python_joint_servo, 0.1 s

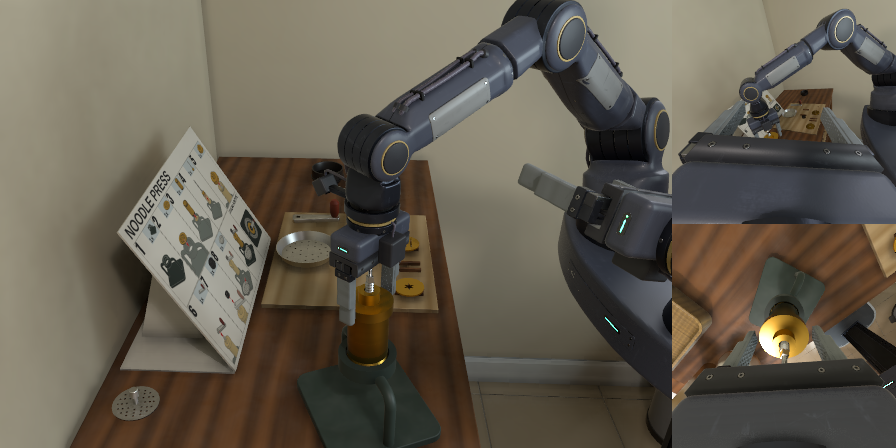R joints -39 64 -17 54 -2 72 78, 560 78 209, 1 0 -100, -74 -67 -1, 80. L joints 62 7 28 102 59 96 43, 391 256 458, 27 -96 -7, -92 -24 -31, 110. Torso joints 590. Base. Camera 689 776 731, -11 -86 -50, -99 12 0
right.servo_j([-0.675, 1.120, -0.302, 0.943, -0.039, 1.265, 1.366])
right.gripper.move(0.080)
left.servo_j([1.078, 0.122, 0.483, 1.785, 1.037, 1.684, 0.743])
left.gripper.move(0.110)
torso.move(0.590)
base.move(0.000, 0.000, 0.000)

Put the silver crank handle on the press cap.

right.servo_j([-0.677, 1.114, -0.303, 0.940, -0.039, 1.274, 1.367])
